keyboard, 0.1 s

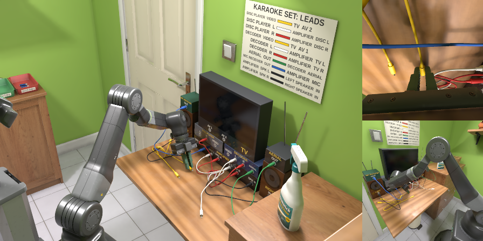R 31 997 1329, 25 90 -36, 82 0 58, 11. Base. Camera 1822, 0 49 87, 100 1 0

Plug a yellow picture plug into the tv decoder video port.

> d1 r16 s5 q4 x11
